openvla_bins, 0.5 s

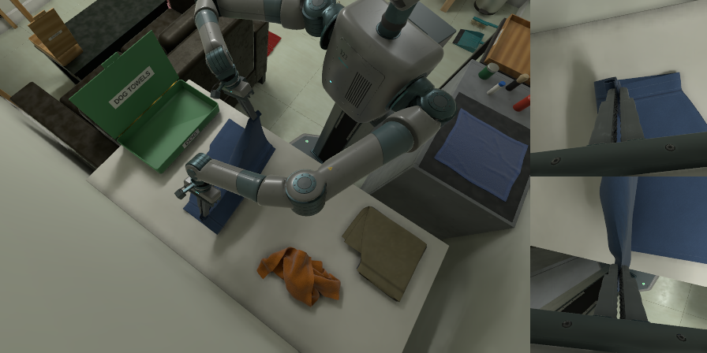R -51 -246 1027, 37 49 79, -68 -43 59, 5. L -235 137 989, -13 64 76, -83 -49 27, 6. Base. Camera 1112, 3 -34 -94

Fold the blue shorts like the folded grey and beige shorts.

81 116 189 120 143 126 0 104 120 159 116 125 130 9 128 128 128
